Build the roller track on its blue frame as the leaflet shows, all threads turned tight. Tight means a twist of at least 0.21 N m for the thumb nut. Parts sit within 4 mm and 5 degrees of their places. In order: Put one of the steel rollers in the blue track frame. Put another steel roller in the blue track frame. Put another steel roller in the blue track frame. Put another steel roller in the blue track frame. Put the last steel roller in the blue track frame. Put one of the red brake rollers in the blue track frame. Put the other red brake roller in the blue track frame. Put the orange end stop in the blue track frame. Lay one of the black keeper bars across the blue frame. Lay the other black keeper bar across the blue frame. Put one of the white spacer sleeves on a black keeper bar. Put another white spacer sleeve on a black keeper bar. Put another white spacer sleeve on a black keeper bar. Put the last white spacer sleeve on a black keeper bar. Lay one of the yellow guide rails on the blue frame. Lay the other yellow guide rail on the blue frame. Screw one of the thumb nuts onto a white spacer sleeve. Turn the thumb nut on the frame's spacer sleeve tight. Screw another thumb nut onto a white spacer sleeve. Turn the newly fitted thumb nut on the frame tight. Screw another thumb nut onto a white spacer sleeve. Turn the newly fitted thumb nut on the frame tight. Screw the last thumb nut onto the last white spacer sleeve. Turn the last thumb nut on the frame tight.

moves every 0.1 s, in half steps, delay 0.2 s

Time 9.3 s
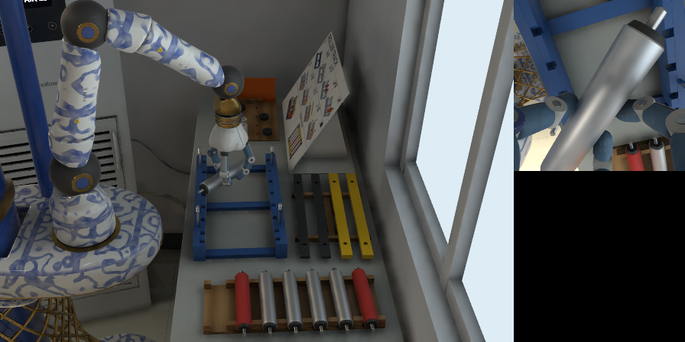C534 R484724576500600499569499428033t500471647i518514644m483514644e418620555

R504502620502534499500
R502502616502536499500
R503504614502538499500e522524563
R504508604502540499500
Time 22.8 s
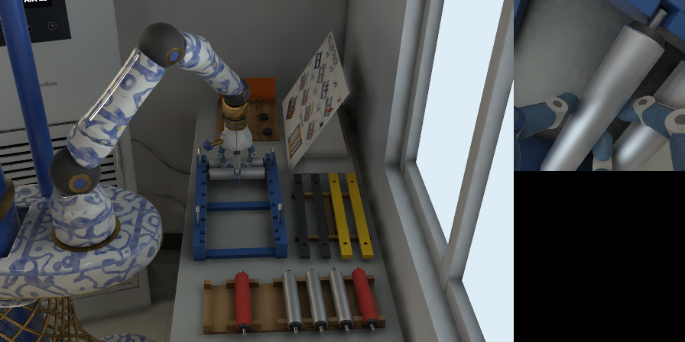C534 R487755620500600500495500600034t500471647i518514645m482514645e449639571

Rt500496500i511503502m489503502
Rt500497500i509503502m491503502
Ri506502501m493502501
Ri504502500
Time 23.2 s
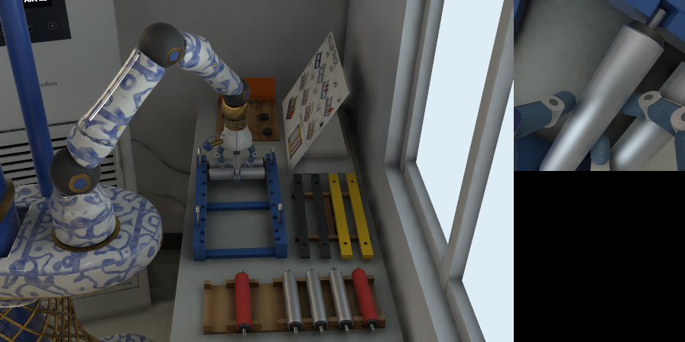C534 R486755620500600500495500600048t500467647i527516646m473516646e449639571

R500498500m497502500
R500484500t500501500m499502500
R502466496i500501500m501501500
R508446474500508500500i498499500m503499500
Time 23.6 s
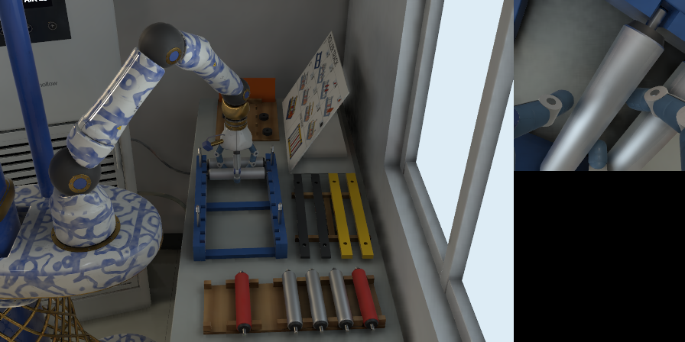C534 R487754620500600500495500600055t500466646i532518647m468518647e449638571

R515434450500518500500i497499500
R525438426500532500500
R530450411498544501500
R533460405498548501500
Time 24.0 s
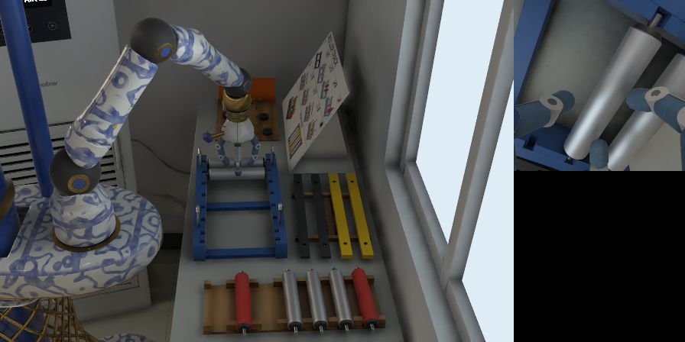C534 R489743613500600500504500600052t500467646i530517647m470517647e443632563

R534464402500548500500
R534468402500546500500
R533472401498546501500
R535480400498544501500
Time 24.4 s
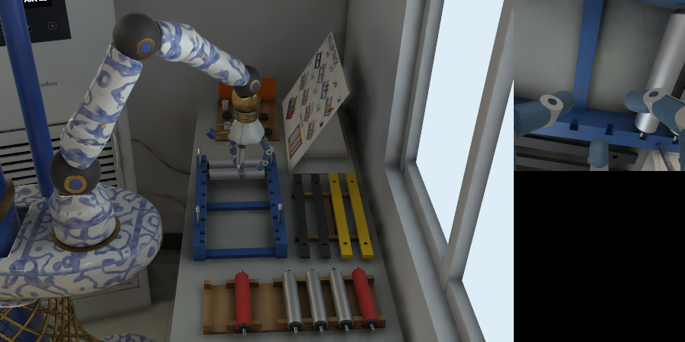C534 R496734590500600501541499591051t500467646i529517647m471517647e437627555

R534486398498544501500
R535494397500542500500
R536502399500542500500
R535510397497540499500
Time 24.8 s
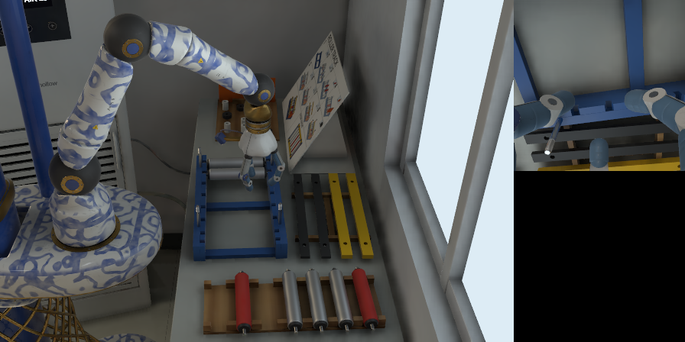C534 R502731572499600500565500576051t500467646i529517647m471517647e436626549

R534514398497538499500
R535518400500542500500
R535522400500548500500
R535526400499550498500
